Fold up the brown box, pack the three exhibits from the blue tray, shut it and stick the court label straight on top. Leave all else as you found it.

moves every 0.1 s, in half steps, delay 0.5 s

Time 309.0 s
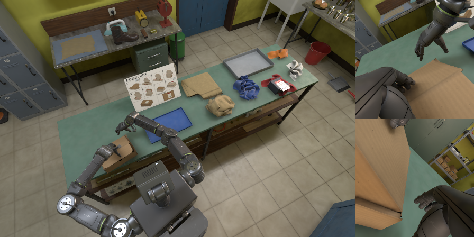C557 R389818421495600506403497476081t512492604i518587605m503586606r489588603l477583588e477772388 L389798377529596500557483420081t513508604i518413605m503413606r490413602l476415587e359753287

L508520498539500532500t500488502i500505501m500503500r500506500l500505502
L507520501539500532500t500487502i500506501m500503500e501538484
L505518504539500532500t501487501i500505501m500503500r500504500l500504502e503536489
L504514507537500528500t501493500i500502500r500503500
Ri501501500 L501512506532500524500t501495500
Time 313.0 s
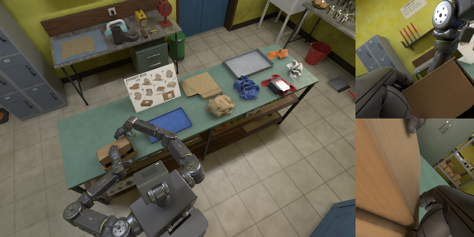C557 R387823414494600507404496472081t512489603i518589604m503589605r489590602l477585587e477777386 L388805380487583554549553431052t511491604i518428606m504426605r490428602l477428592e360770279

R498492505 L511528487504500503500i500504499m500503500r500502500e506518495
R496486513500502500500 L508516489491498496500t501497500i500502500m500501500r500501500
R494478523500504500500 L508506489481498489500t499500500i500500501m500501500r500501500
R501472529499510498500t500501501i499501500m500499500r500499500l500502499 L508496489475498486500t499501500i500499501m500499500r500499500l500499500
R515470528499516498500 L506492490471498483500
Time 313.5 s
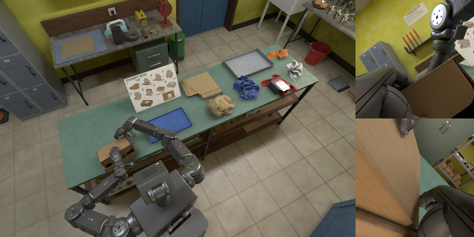C557 R387823414494600507404496472081t512489603i517589604m503589605r489590602l477585587e477777386 L389808378483577561545561435048t511489605i518429606m504428605r490428602l477431592e361774278

R529470526496522497500t500502501i499500500m500498500r500498500l500501500 L508494489468498482500t500501500i500499500m500499500r500499500l500497500
R540472525494526496500 L511502487468498481500r500499500l500497500
R544472525494526496500t500503501i499498501m501500500r500498500l500499501 L511512487467500479500t500503500i500498500m500498500r500497500e495472516
R546472524494528496500t500508502i499495501m500499500 L510520488466500477500i500498500l500498500
R546472524494528496500t500503501i500499500m500499500r500498500l500499501 L508528489469500480500t500502500i500498500m500499500r500498500
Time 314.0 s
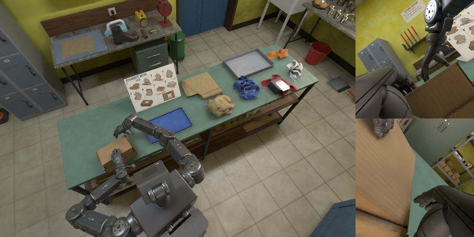C557 R386820418495600507403497474081t512489603i519587605m503589605r490590602l477586587e474773386 L391812376485582556547555432052t512492605i518427606m504426605r490426602l477431592e361774277

R543474523494526496500t500507501i500498500m500498500 L507530492478500484500m500501500l500498500
R533478517494520496500t500497499i500502500 L504528495486500489500t500501500i500501500
R521486510 L503518496i500503500m500504500r500501500
R519486502500512504500t500498500i500499500r500499500l500499501e528498510 L495500494497500499500t501502500i500500499m500506500r500503500l500498500
R532480492506522512500t500506501i500495501m500499500 L482480491504502503500i500500499
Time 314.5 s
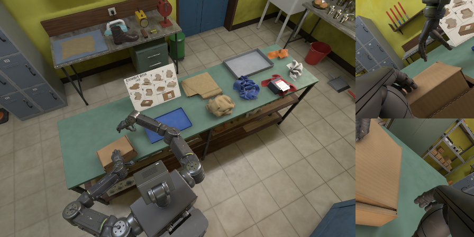C557 R393814424498600504400498492080t512494604i517585606m504588605r490587602l477586587e482773391 L393813373497594535554530422058t511493605i518424606m504421605r490423602l477427592e360769280

R553466481512538523500t500503500i500497500m500496500r500497500l500498501 L468460485507504505500t501500499i500501499m499505500r500504500l500501500
R574454473516552532500t500509501i500498501m500498500l500498501 L457440482513506507500t501501500i500499500m500501501
R587444469517562538500t500498499i500501499r500499500l500498501 L448430477514508509500t501492500i500504500m500503500r500504500l500503500e478458444
R590440465519568542500t500498500i500499500m500499500r500497500 L442426476516508510500t500498500i500502500r500502500l500502500
R588442466519566542500t500506500i500496500m500497500r500495500l500498501 L442428478516508510500t500496500i500504500m500505500r500504500l500503500
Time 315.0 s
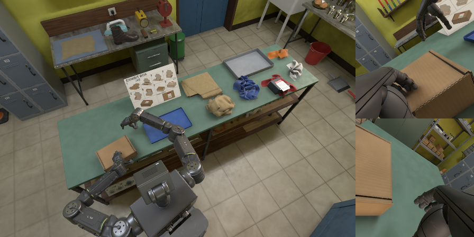C557 R400810427500600500400500507078t512494604i517585606m504586605r490585602l477585587e489772394 L393818372504597524556518419059t511495605i518425606m504420605r490423602l477425591e360768281

R583444469519564542500t500500499i500505499m500498500r500499500 L444432479514506509500i500505500m500505500
R572450474517556536500t500501499i500502498m500495500r500496500l500497501 L452442482511506508500t500497500m500505500r500503500l500502500
R557460480513544529500t500499500i500501499m500499500r500499500l500499500 L465452484510504506500t500496500i500501500m500501500
R538472487507530519500t500511500i500498500m500496500r500497500l500499500 L477468490t501486498i500506499m500503499l500501500
R520486494505516509500t500501500i500503499m500498500 Lt500497500i500502500m500501500
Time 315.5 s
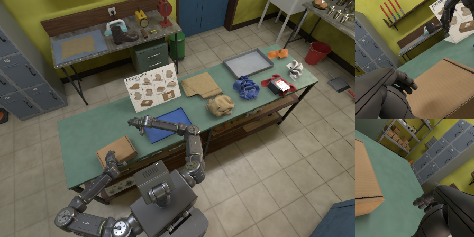C557 R414801423481597516412476542070t513499605i517580607m504583605r490583602l477581589e516777395 L384806369501595532551527418052t513491605i518427605m504426605r490428602l477427591e356762271

R508496498i500499499 L495494498501500502500t500503500i500501500
Ri500499499m500499500 L499498498
Ri500497500 Li500499500
Rt500508500m500498500
Rt500499500m500499500
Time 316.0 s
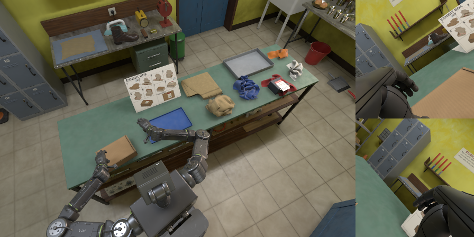C557 R428790418468587537442451565063t513503605i517579606m504579605r490578602l477578590e529783390 L374794365497592540546537419042t513486604i518432605m504431605r490431602l477430592e354757260

Rt500499500 B500497500
Rm500501500 B499493499
B498487498
B498482497
B497477496
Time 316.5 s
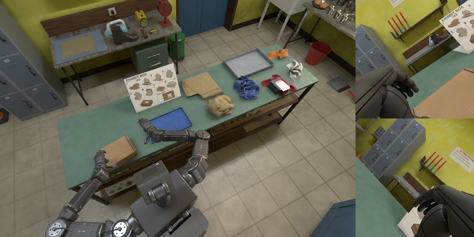C557 R428790418468587538445450567061t512504605i517577606m504576605r490577602l477578590e529784390 L373794365497591540546537419043t513489604i518433605m504432605r490431602l477430592e354756260

B496472495
B496467495
B495463494
B494459493
B494454493
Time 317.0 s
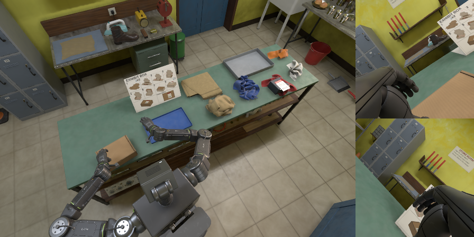C557 R433790421468587539445450567061t512503605i517577606m504577605r490577602l477578590e534784393 L378794368497591540546537419044t513489604i518433605m504432605r490431602l477430592e358756263

B493450492
B493446491
B492443491
B492440491
B491437490
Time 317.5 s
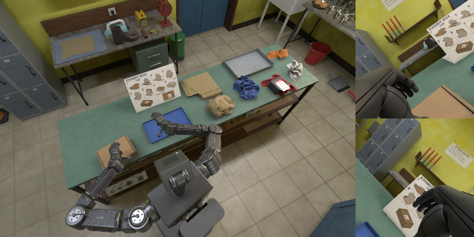C557 R453790432469587539446450568061t512503605i517577606m504577605r490577602l477578590e553784401 L396794380498591540544537418044t513489604i518433605m504432605r490431602l477430592e374756275

B491435489
B491433489
B491431489
B490429489
B490429488
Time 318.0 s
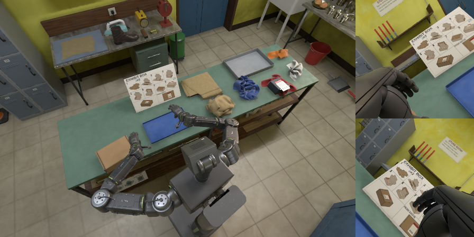C557 R484790449470587540449450570061t512503605i517577606m504577605r490577602l477578590e583784414 L426794399499591540541537417044t513489604i518433605m504432605r490431602l477430592e400756295

B490428488
B490428488
B490428489
B490428489
R501498497 B490429489
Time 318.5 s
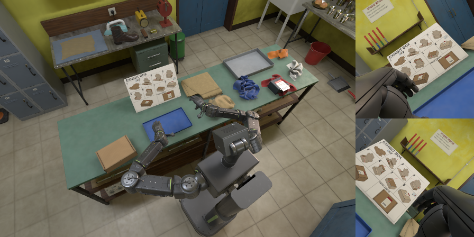C557 R524790468472587541452450572061t512503605i517577606m504577605r490577602l477578590e621784429 L464794420501592540538537415044t513489604i518433605m504432605r490431602l477430592e434756317

B491431488
B491433489
B491434490
B491436490
B492439490
